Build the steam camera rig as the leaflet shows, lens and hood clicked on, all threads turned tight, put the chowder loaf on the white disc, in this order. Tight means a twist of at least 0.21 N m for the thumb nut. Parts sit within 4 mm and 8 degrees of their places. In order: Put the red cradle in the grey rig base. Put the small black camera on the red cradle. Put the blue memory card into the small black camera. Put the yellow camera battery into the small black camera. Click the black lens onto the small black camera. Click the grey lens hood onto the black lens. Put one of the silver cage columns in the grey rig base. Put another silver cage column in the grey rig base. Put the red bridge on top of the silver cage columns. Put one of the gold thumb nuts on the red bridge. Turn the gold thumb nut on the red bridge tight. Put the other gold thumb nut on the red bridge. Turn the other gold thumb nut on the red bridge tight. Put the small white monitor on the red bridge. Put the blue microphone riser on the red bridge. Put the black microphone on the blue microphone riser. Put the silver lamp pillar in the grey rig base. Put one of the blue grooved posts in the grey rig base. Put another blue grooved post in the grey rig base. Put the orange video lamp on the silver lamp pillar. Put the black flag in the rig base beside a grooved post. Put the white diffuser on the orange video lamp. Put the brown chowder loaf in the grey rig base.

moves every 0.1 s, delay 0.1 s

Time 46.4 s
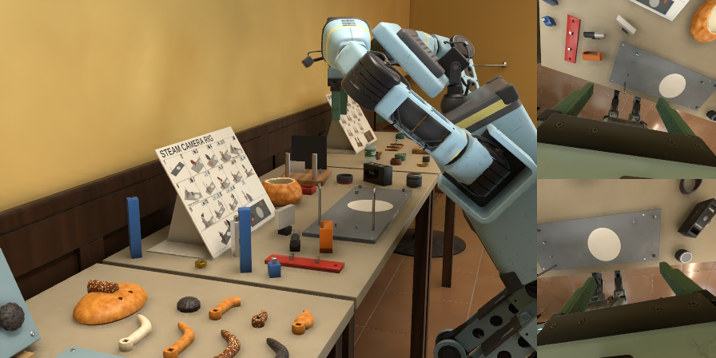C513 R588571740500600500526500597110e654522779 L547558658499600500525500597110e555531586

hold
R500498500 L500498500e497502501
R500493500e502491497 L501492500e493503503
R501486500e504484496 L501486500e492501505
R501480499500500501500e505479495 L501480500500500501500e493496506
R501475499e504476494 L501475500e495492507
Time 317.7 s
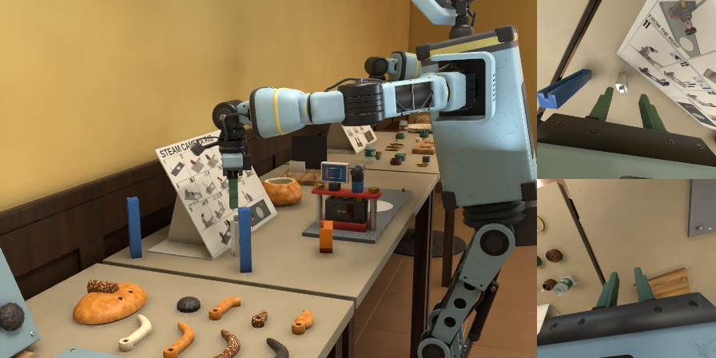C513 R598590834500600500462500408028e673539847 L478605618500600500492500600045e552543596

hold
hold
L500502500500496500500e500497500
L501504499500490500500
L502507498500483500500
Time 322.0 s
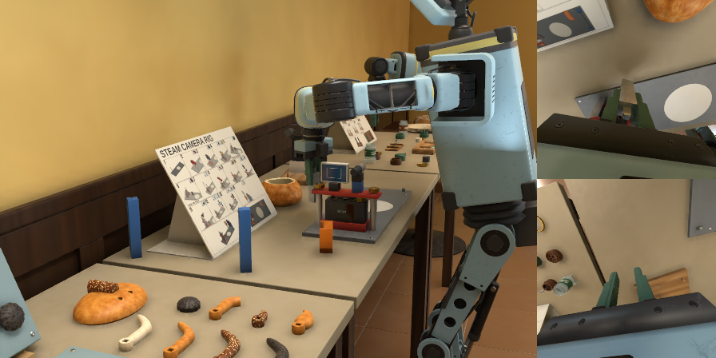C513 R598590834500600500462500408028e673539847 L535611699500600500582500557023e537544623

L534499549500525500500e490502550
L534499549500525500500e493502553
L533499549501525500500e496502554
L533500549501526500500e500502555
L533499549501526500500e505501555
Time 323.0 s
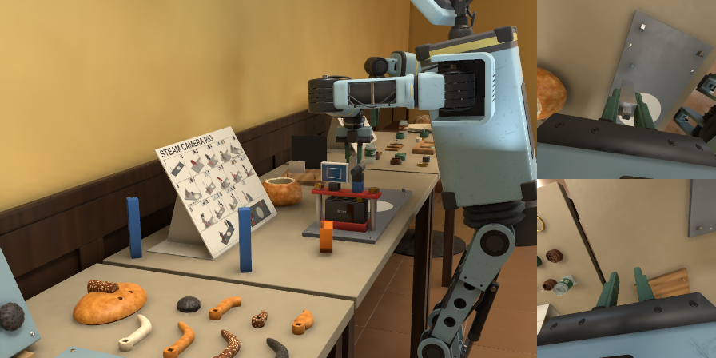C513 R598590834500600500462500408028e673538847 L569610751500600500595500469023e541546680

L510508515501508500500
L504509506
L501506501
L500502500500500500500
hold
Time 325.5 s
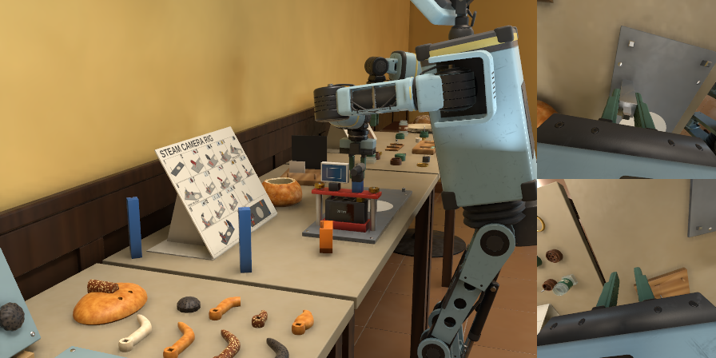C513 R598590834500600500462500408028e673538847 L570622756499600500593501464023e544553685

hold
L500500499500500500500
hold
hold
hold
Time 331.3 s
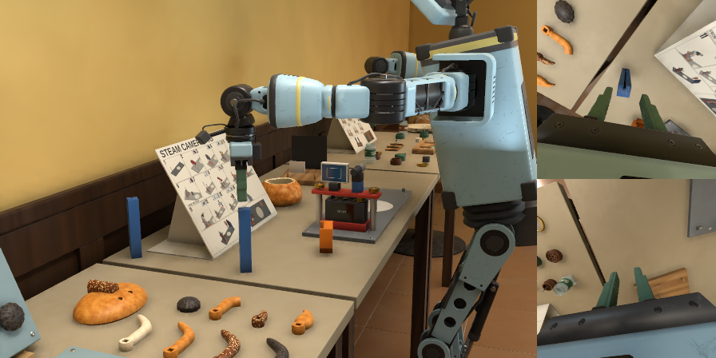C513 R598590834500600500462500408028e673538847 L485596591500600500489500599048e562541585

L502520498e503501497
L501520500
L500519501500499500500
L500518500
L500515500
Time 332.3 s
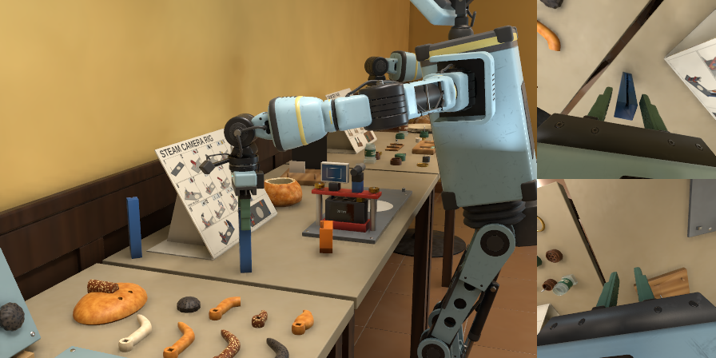C513 R598590834500600500462500408028e673538847 L486611591500600500485500599048e562544585

L501500499500500500460
L500500500500500500460
L500500500500500500472
hold
hold
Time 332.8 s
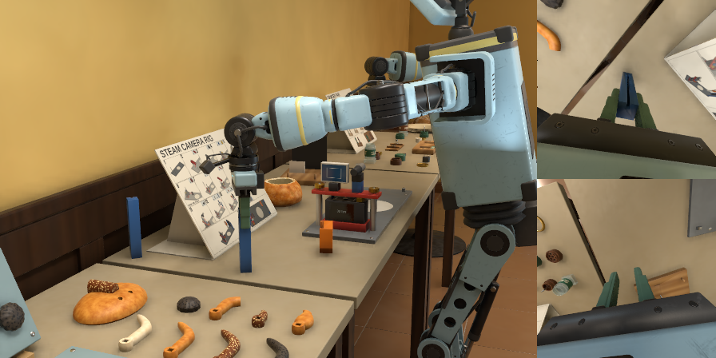C513 R598590833500600500462500408028e673538847 L486610590500600500485500599025e562544585

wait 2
L500495500
L500488500
L500476500
L499465501
L499453501
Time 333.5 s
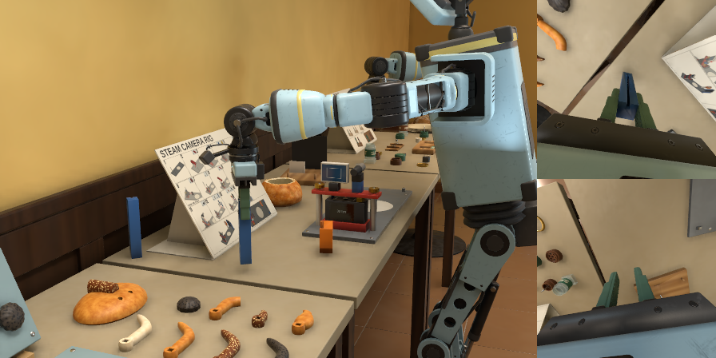C513 R598590833500600500462500408028e673538847 L486601590499600500485500599025e563542584

L500445500
L500441500
L501441503500502500500e495483505
L505444512500507500500
L511450523500513500500
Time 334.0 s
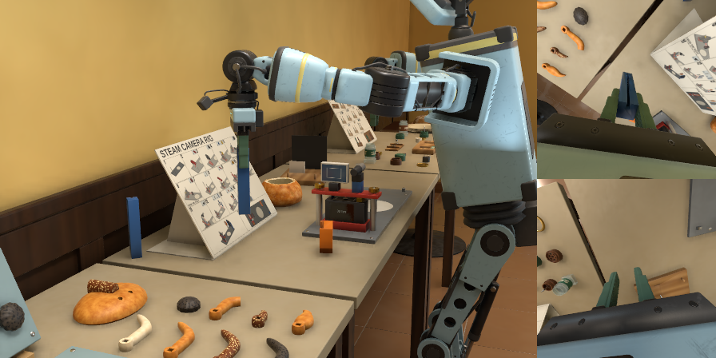C513 R598590833500600500462500408028e673538847 L487570592499600500489500599025e562534585

L518465537499521499500
L524480548500528499500
L527491554500531499500
L528497556501531499500
L528499556501532499500e498497502
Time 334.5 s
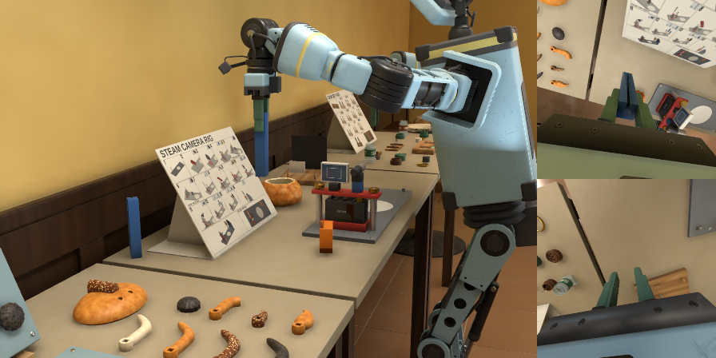C513 R598590833500600500462500408028e673538847 L499559618499600499538501592025e563533585

L529499556501532499500e494495506
L529499556501532499500e491495509
L528500556500532499500
L528500556500532499500
L528499557501532498500
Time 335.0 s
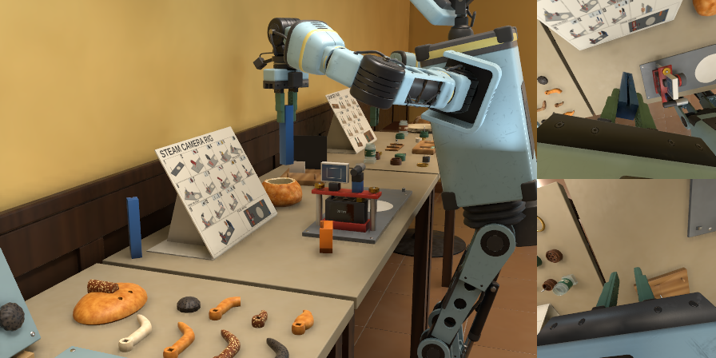C513 R598590833500600500462500408028e673538847 L513558645499600499581501559025e559531588

L529499557501532498500
L529499556501532499500e480490529
L528499555501532499500e480489532
L528499556501532499500e479490537
L528500556501532499500e479493542
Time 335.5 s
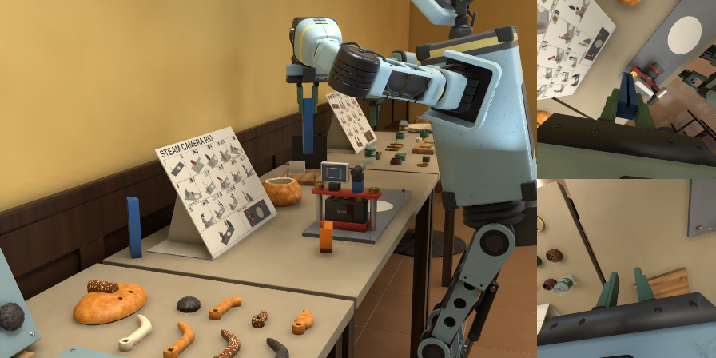C513 R598590833500600500462500408028e673538847 L528557675501600499600499503025e548526603

L528497555501531500500e481492545
L528498555501531499500e483492549
L528499555501532499500e486494553
L528497555501532500500e490494554
L528498554501531500500e494495556
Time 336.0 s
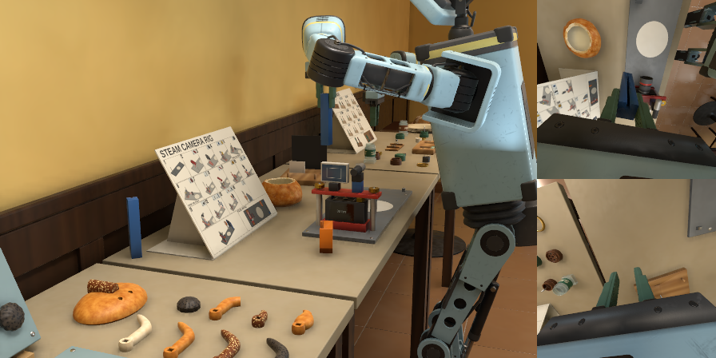C513 R597589834499600500462500408028e674538847 L544556709501600499580499440025e537521635

L527500554501531499500e497497557
L527497555501531499500e503494557
L528498555501531500500e509487555
L528498555502531500500e514486555
L527499554502531500500e516495556
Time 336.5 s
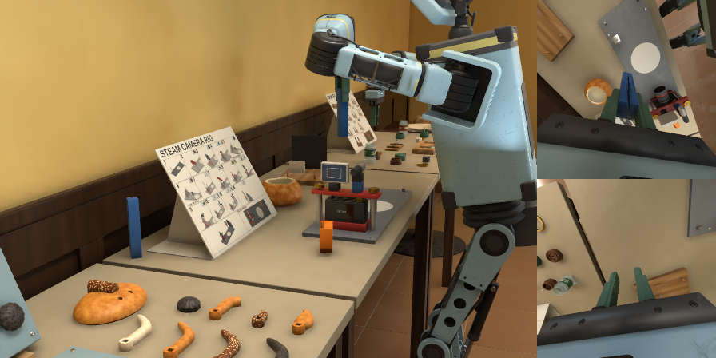C513 R598590834500600500462500408028e673538847 L559555739502600499532499405025e539517667

L527498554502531500500e519500554
L527499554501532500500e524502555
L527503553501531500500e528504553
L524516548501527500500e526510544
L519530539502522500500e520517534
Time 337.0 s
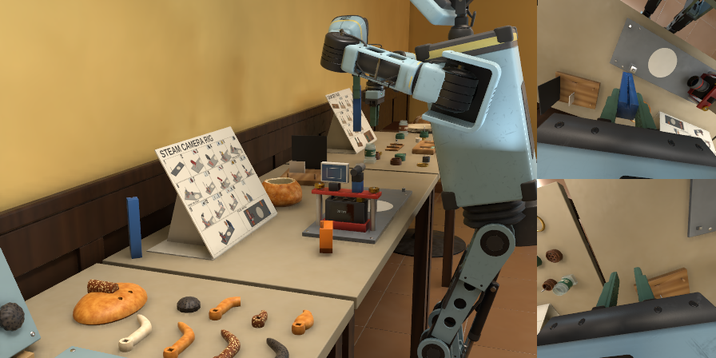C513 R598590834500600500462500408028e673538847 L573558768502600499475499403025e553519696

L511547524501514500500e509526521
L504556511501506500500e499530508
L500560503e494532501
L499557499e494535499
L500549499500500500500
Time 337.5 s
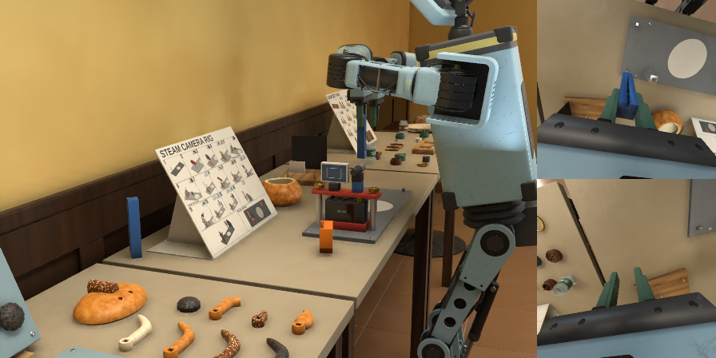C513 R597590833500600500462500408028e673538847 L576587775502600500462500407025e553535701

L500539499
L500526500
L500516500
L500507500
hold
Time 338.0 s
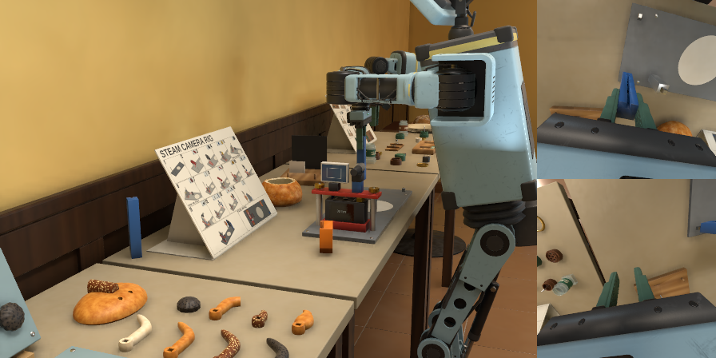C513 R598590834500600500462500408028e673538847 L576600775502600500462500407025e553543702

hold
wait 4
L499503500500499501500
L498507500500498501500
L499508500
L500507500
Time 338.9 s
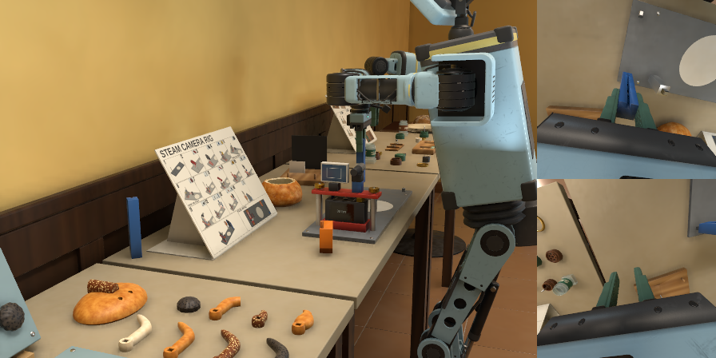C513 R598590834500600500462500408028e673538847 L576603775501600499464500407025e553544702

L500507500501500501500
L500507500
L500507500500500500500
L500507500
L500505500
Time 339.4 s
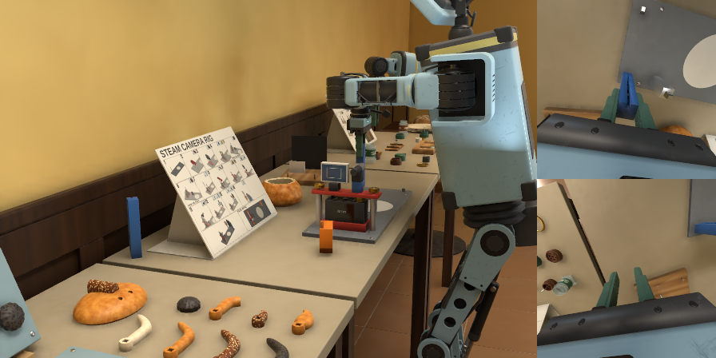C513 R598590834500600500462500408028e673538847 L576607775500600500464500407025e553546701

L500503500
L500502500
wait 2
L500500500
L500500500500500500512
hold
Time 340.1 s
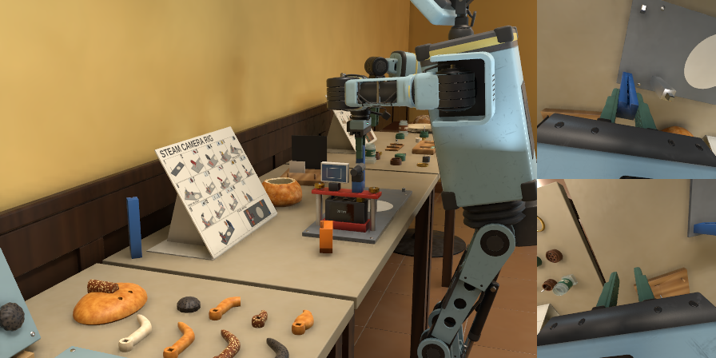C513 R598590834500600500462500408028e673538847 L576608775500600500464500407026e554547701

hold
hold
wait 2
L500495500
L500488500
L500479500
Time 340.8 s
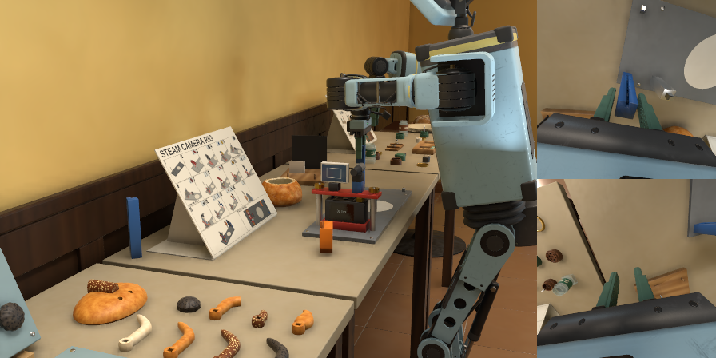C513 R598590834500600500462500408028e673538847 L576606775500600500464500407037e553546701

L499472499
L498470496e496481495
L495472489
L489479475
L483488461
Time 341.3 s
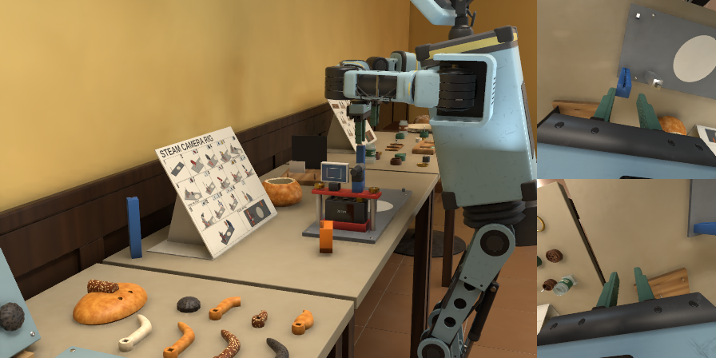C513 R598590834500600500462500408028e674538847 L575593773500600500464500407037e551538699

L478492452
L476493447e474494448
L476493444
L477493444
L476494444
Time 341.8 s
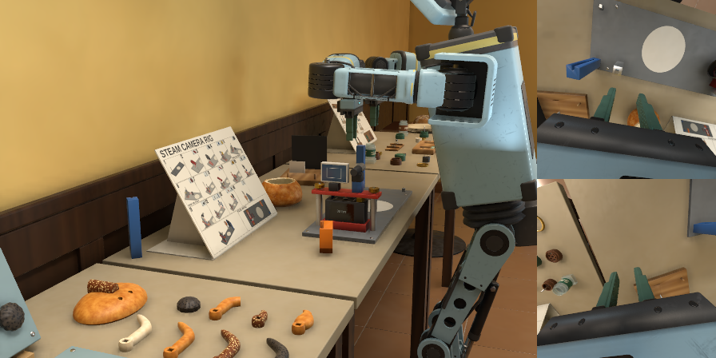C513 R598590834500600500462500408028e674538847 L563587744500600501464501407037e536536668

L476494444
L476494445e495496440
L476494445
L476493444
L476493444
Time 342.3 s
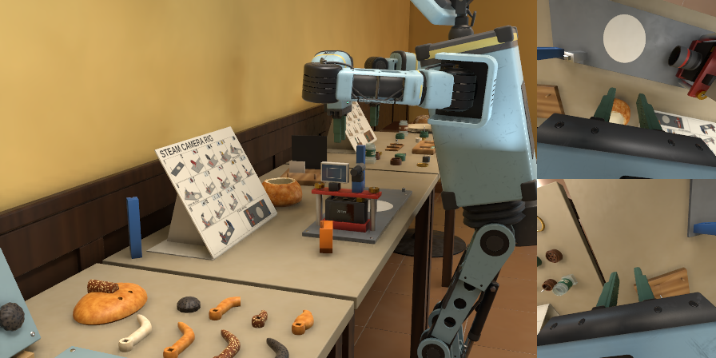C513 R598590834500600500462500408028e674538847 L550583714500600501464501407037e535535634

L475493445
L476494445e519498444
L476493445
L476493446500500501500
L476494447
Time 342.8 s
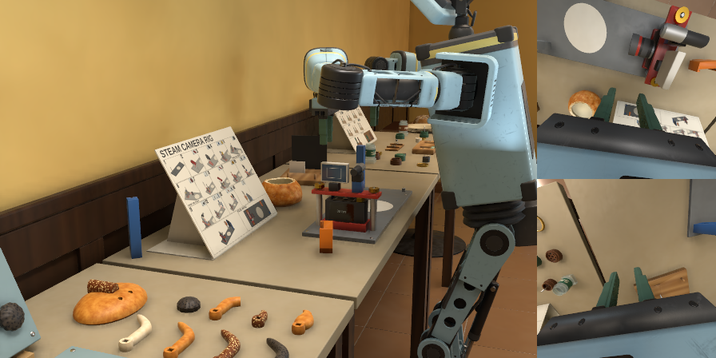C513 R598590834500600500462500408028e674538847 L537579683501600501464501407037e546536604

L477493449
L481494456
L485496465
L489497476
L493498486
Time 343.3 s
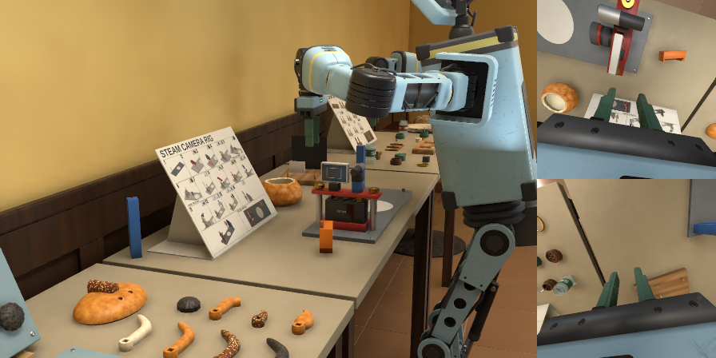C513 R598590833500600500462500408028e674538847 L527576659500600501464501407037e558537589

L497499494
hold
L500500500
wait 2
B500502499
B499506497
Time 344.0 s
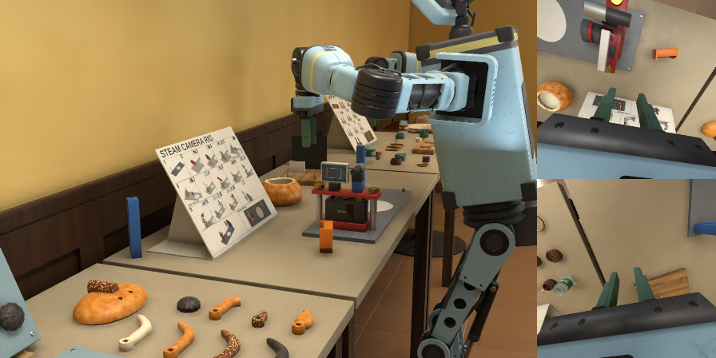C513 R598590834500600500462500408028e674538847 L526576656500600501464501407037e559537588

B498510495
B498514493
B498519491
B497522490
B496525488
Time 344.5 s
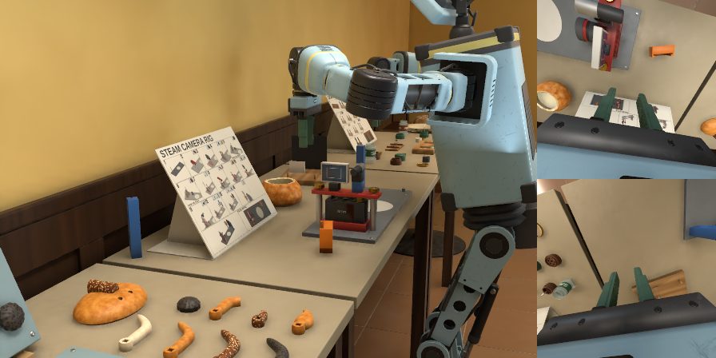C513 R599590828500600500459499409028e675538838 L523576652500600501461501408037e553537582

B496528487
B496531485
B496533484
B496535483
B495536483
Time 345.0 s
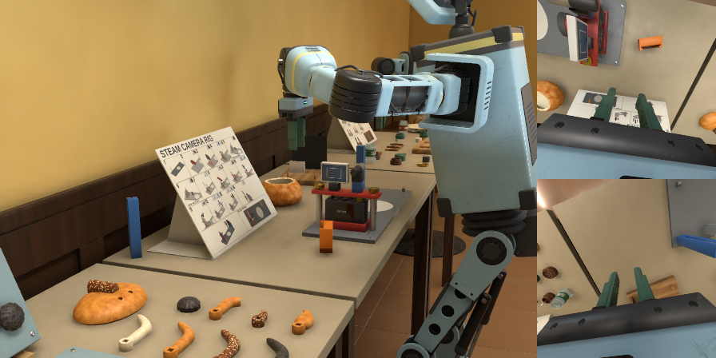C513 R601590814500600500455500411028e678538819 L516576643500600501456501410037e541537571

B495537482
B495538482
B495538482
B495537482
B496536482
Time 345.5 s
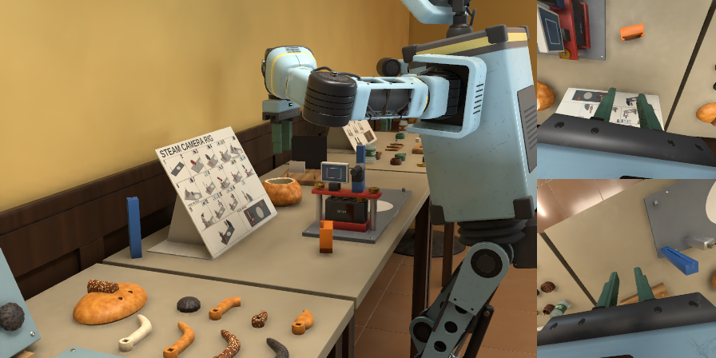C513 R603590797500600500449500414028e680538797 L506576632500600501450501413037e527537559

B496535483
B496533485
B496531486
B496528486
B496525488
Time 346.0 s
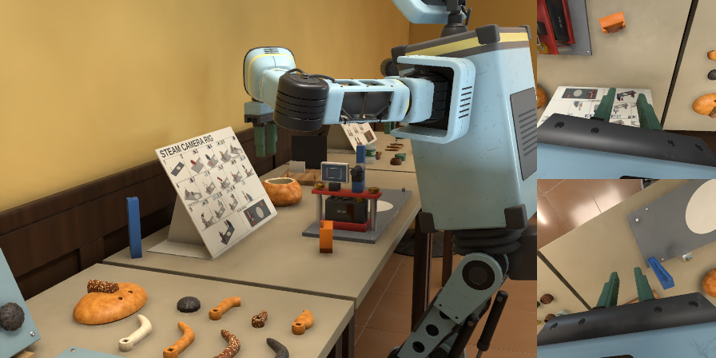C513 R603590781500600500443500418028e681538777 L496576623500600501445501416037e513537549

B497521490
B498517491
B498514493
B499510495
B499506497
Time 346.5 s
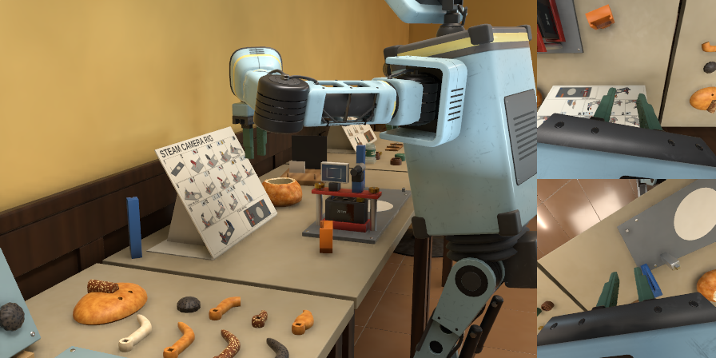C513 R603590773500600500441500420028e680538768 L491576619500600501442501418037e506537544

hold
hold
hold
hold
hold
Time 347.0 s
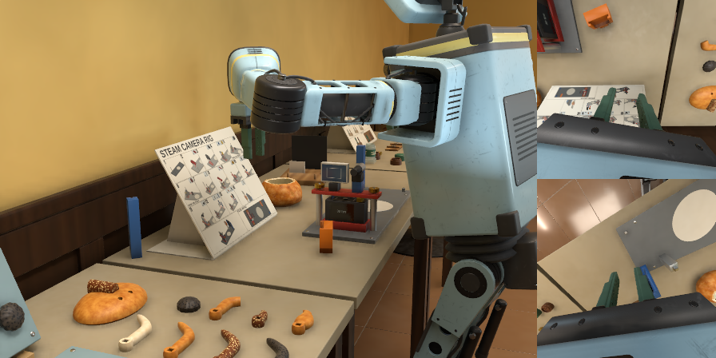C513 R604590773500600500440500420028e681538767 L491576618500600501442501419037e506537544

L496499500501496500510
L491498501502491499500
L483496501504484498500
L475494502506477497500
L469492502507472497500
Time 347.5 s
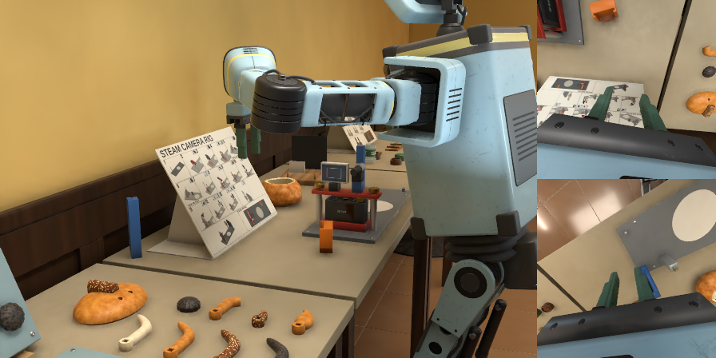C513 R604590772500600500440500420028e681538767 L487575619502600504454504411047e506537544

L467491503507469497500
L466491503507468497500
L466491503508468497500
L465491503508469497500
L465491503508469497500e497496505
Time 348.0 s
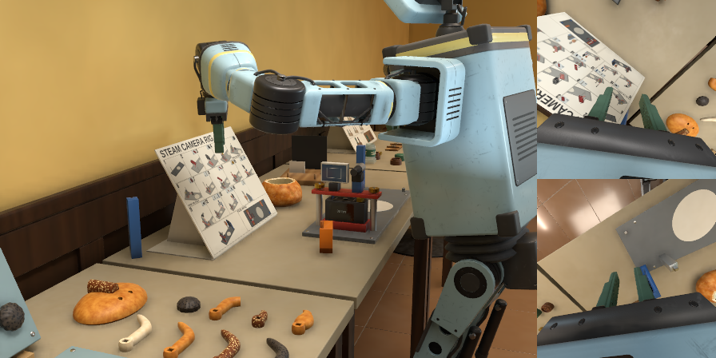C513 R604590772500600500440500420028e681538767 L467570620501598521516521404047e505537545

L465491503508468495500e497495506
L465491502508468494500
L465490502508470492500
L465492503509470490500
L465491503509470489500
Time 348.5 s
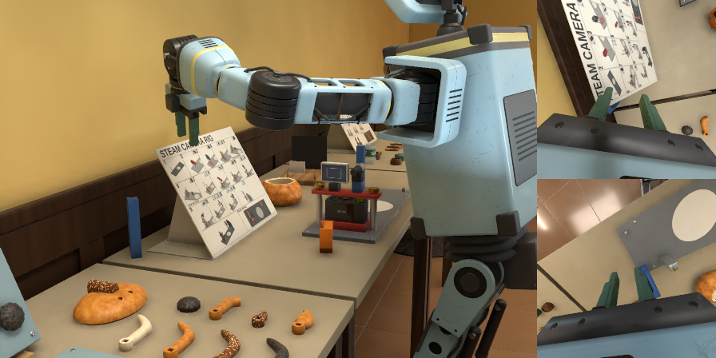C513 R604590772500600500440500420028e681538767 L448564621496594535570527434047e502536551

L466491502509471489500
L466490502510472488500
L465491502510471488500
L464496503509471488500
L465503503509472489500
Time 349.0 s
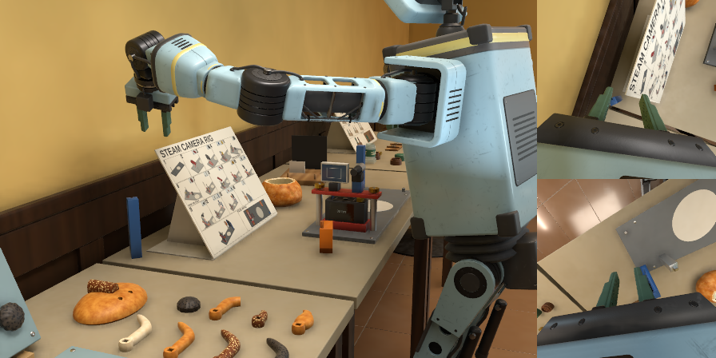C513 R604590772500600500440500420028e681538767 L429560622494587549598515486047e497534563

L470520502508475490500e495504516
L476536501506480492500e498512510
L486548500504489496500e499520501
L495552500502496499500
L500549499
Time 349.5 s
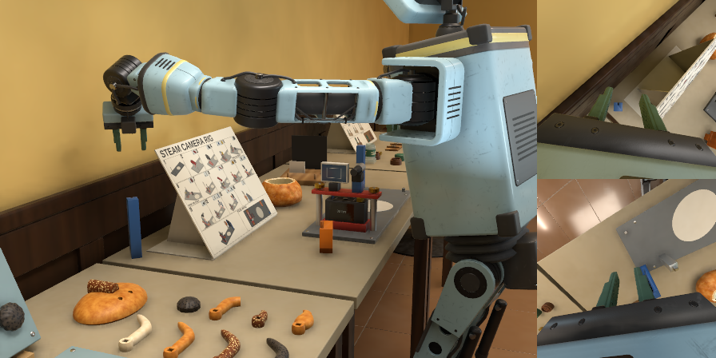C513 R604590772500600500440500420028e681538767 L416573623488582556598500521047e496539569

L500536500500500501500
L501525500
L501516500
L500507500
hold
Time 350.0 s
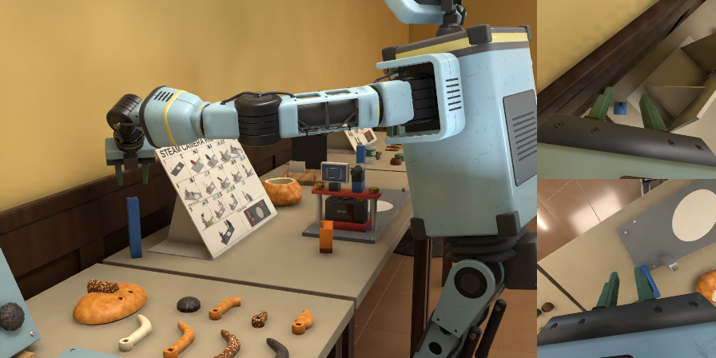C513 R604590772500600500440500420028e681538767 L416592622487582556598500522047e496548567

hold
hold
hold
L500503497500497500500
L500507495500494500500
L500513492500491500500
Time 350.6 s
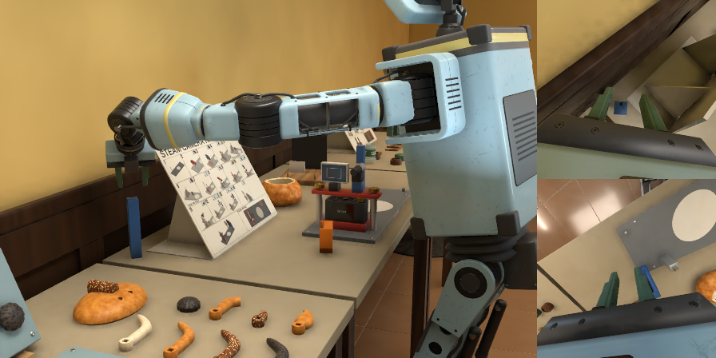C513 R604590772500600500440500420028e681538767 L416594622485582555596500526047e497548565

L500516491501489500500
L501519493500492500500
L500519497500496500500
L500520499
L500519500
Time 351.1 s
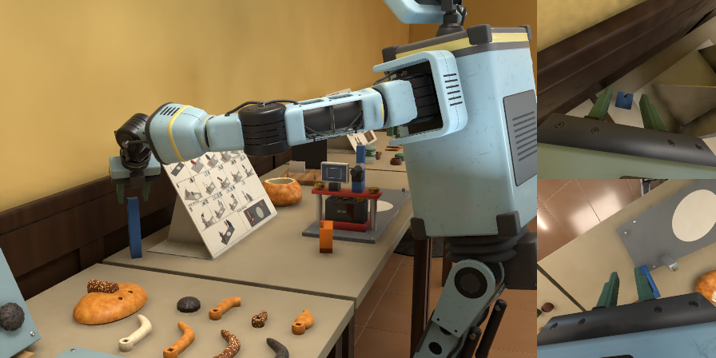C513 R604590772500600500440500420028e681538767 L416604619479582553593500538047e499552560

L500515500
L500511500
hold
L500502500
L500500500500500501460
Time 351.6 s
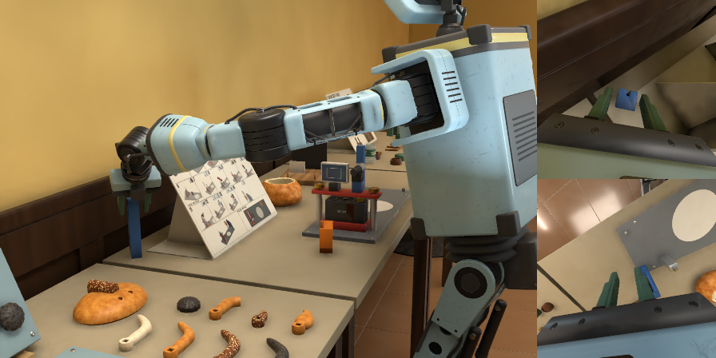C513 R604590772500600500440500420028e681538767 L416608619478582554593500538047e499554561

L500500500500500500460
L500500499500500500462
L500500500
hold
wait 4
L500495500e499494500
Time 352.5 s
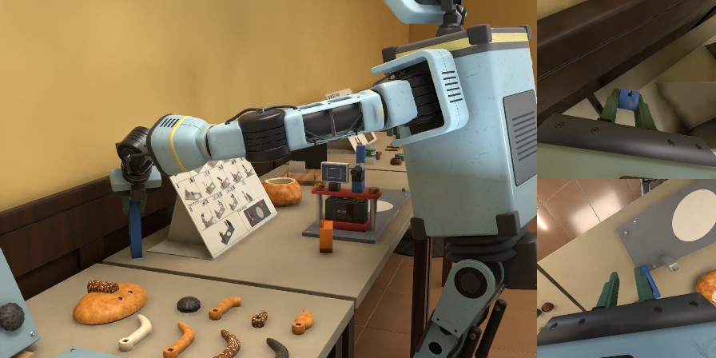C513 R604590772500600500440500420028e681538767 L416608619478581554593500538025e499555560

L500488500
L500476500
L500468500
L499454500
L500446501
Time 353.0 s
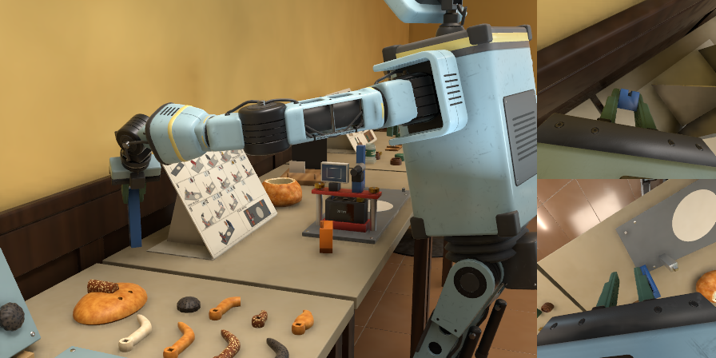C513 R604590772500600500440500420028e680538767 L416597619478582553593500538025e499548559

L500441501
L500440500e497475504
L501440499
L503442497
L510450490
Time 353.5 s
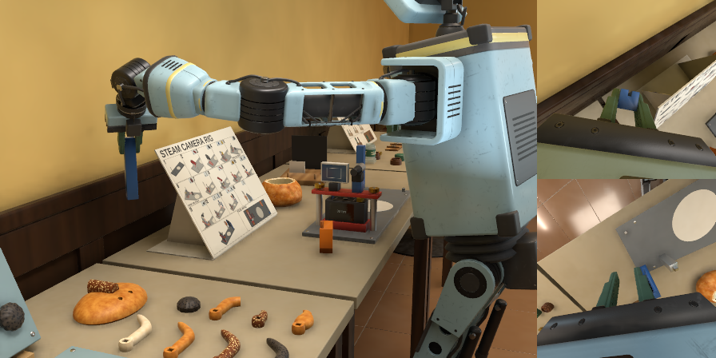C513 R604590772500600500440500420028e681538767 L417565618478581554593500537025e498536560

L519463480
L529482469
L538499463
L542510468
L543513482
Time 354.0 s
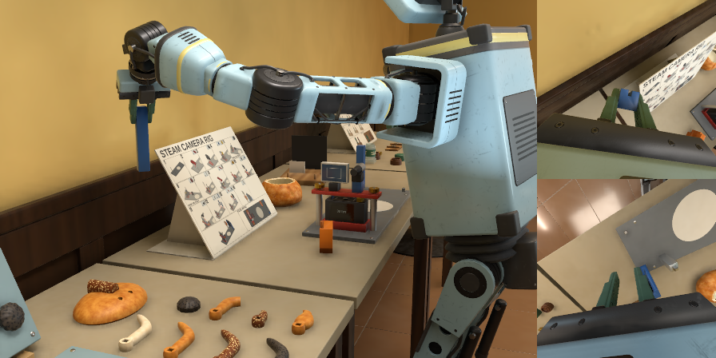C513 R604590772500600500440500420028e681538767 L431553604477581553592501538025e509536539

L542515506
L541515527
L539515540
L538515545
L538514547e494498506
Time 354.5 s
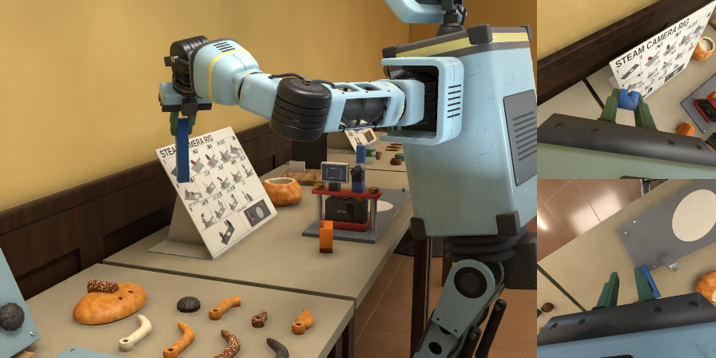C513 R604590772500600500440500420028e681538767 L453561614477582553592501538025e515539531

L537513546
L537513546
L538515546500501499500
L537513547
L537513546
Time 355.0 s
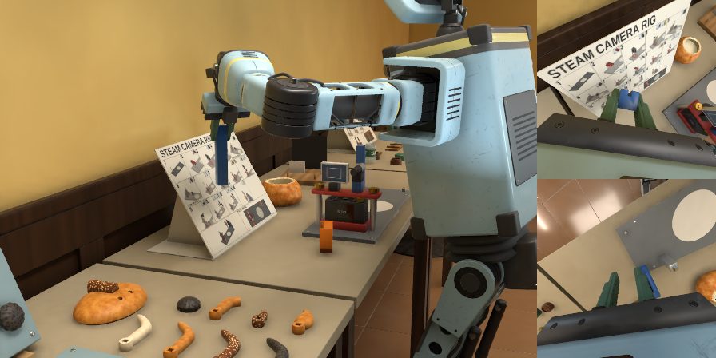C513 R604590772500600500440500420028e681538767 L471568638478582553593501538025e510538538

L537513546
L537513546
L537513546e481501543
L537514545e483500547
L537513545e486503551
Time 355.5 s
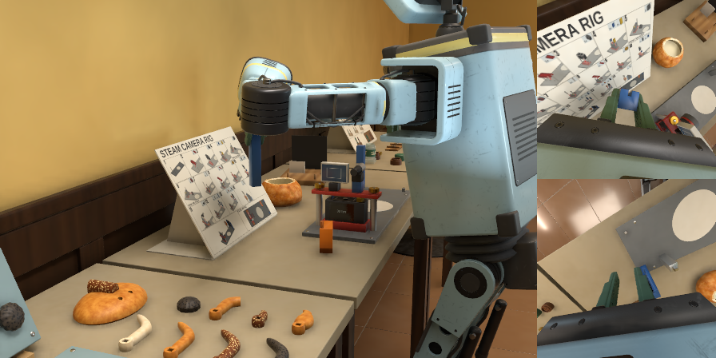C513 R604590772500600500440500420028e680538767 L493576666478582553593501538025e497540563

L537513546e489505555
L536513545e493505556
L534514543e497507554
L529510537e501506547
L524508529e503504537
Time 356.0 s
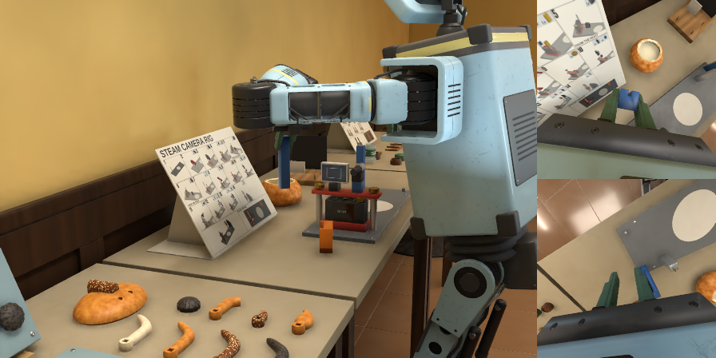C513 R604590773500600500440500420028e681538767 L512583691478582553593501538025e494543593

L516506519e502503525
L510503511
L504501505
hold
hold
